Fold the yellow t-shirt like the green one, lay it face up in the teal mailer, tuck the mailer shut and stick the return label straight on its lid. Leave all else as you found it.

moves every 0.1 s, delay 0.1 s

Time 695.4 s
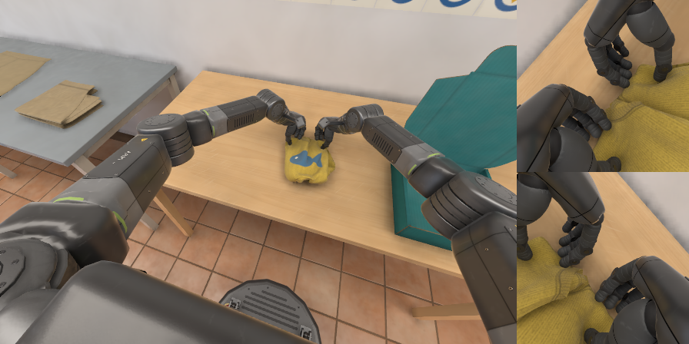C554 R557635381490600500482498598030t515524624i521569625m504568625r487568622l472571609e585574282 L533635385508600495427502432029t514477624i521433626m504433626r487431621l472429609e451574324 E518551

R500501496t500504500i500496500m500495500r500494500l500495500 L498501497t500496500i500506499m500506499r500505500l500505500
R501502495t500504500i500496500m500495500r500494500l501494500 L497501497t501496500i500506499m500506499r500505500l500505500
R501502495t501504500i500496500m500495500r500494500l501494500 L497502496t501496500i500505500m500506500r500505500l500505500
R501502495t500504500i500496500m500495500r500494500l500494500 L497502496t500496500m500505500r500505500l500505500
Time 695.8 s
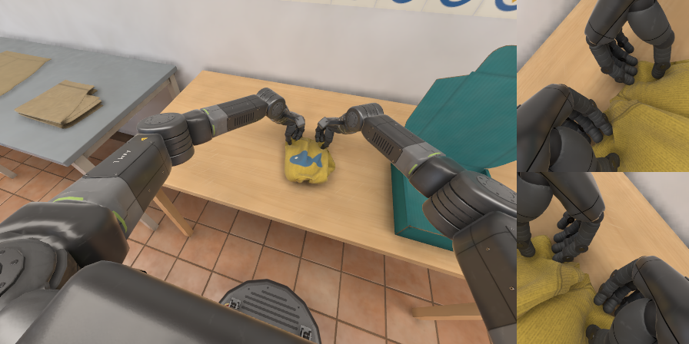C554 R557635379491600499482500598019t515529624i521564625m504562625r487561622l472564609e586574281 L532635384506600493427500432017t515472624i521440625m504441625r487438621l472436609e450574324 E518551

R500502495t500504500i500496500m500495500r500494500l500495500 L497502496t500496500i500504500m500505500r500505500l500505500
R500502495t500504500i500495500m500494500r500494500l500494500 L497502496t500496500i500505500m500506500r500505500l500505500
R501502495t500504500i500495500m500494500r500494500l500494500 L497502496t500495500i500505500m500506500r500505500l500505500
R501503495t500504500i500495500m500494499r500494500l500494500 L496502496t500495500i499506500m500507499r500505500l500505500
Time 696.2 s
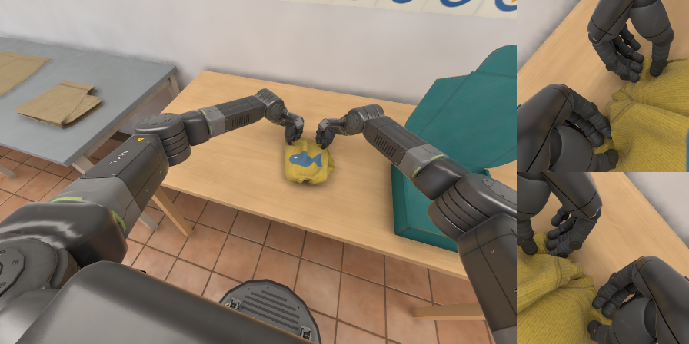C554 R558635378491600499482499598009t515533624i521559626m504556626r487554622l472556610e588575280 L531635383506600493426500432008t515468624i522444626m503446626r487444622l472442609e448574324 E518551

R501503494t500505500i500494500m500494499r500494499l500494500 L496503496t500494500i499506499m501507499r500505500l500505500
R501503495499500500500t500505500i500494500m500494500 Lt500494500i500507498r500505500l500505500
Rt500505500i500493499m500494499 L498503497t500494500r500505500l500505500
Rt500507500i500492498m500498499 Lt500491497i499506498m500504498
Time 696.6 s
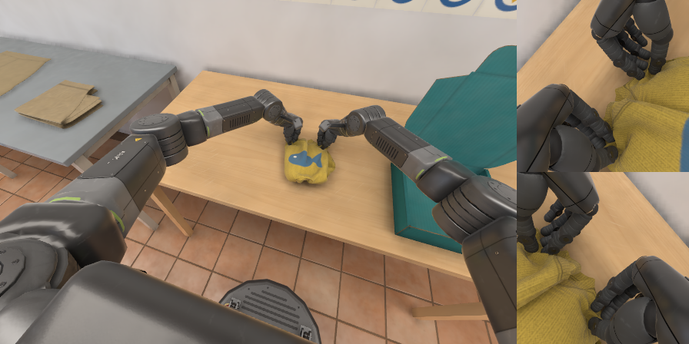C554 R558635377491600499482500598002t516536625i521554626m503551627r487547621l472550610e589575280 L531635383507600494426501432001t516465625i522448626m504450627r487450622l472449609e447574324 E518551

Rt500510497m501495498 Lt501479492i498513495m500508496
Rt501523491i499487495m501491496 Lt503469486i497519492m501511494
R500503497t503533484i498481492m501487494 Lt503467484i498520491m502512494
Rt503535483i497480491
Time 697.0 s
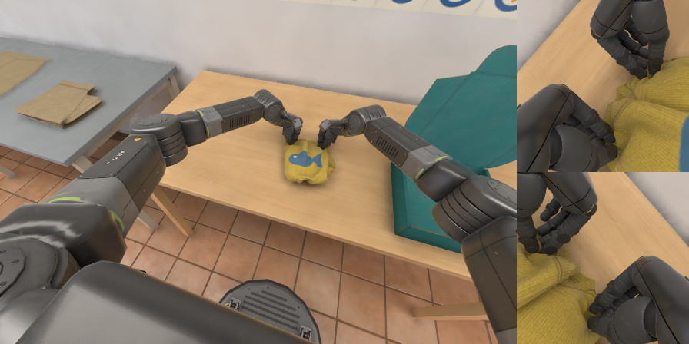C554 R558635377491600499482500598000t516537625i522552626m503550627r487547621l472549610e589575280 L530635383507600494426500432000t516463625i522450626m504451626r487453622l472451609e447575324 E518551

Lt503466484
Lm503509495
R501502498i497480491 Li498520491
hold
